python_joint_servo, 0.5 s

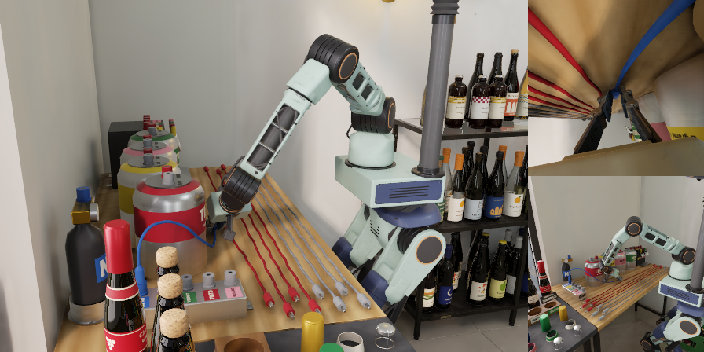R joints -49 56 -23 96 -32 57 -43, 503 59 23, 12 -76 -64, 99 16 0, 18. Torso joints 325. Base. Camera 671 1325 551, -22 -93 -29, -97 23 0
arm.servo_j([-0.847, 0.984, -0.396, 1.675, -0.566, 0.991, -0.750])
arm.gripper.move(0.018)
torso.move(0.325)
base.move(0.000, 0.000, 0.000)

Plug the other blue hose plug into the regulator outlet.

arm.servo_j([-0.846, 0.985, -0.396, 1.676, -0.567, 0.985, -0.750])
arm.gripper.move(0.000)
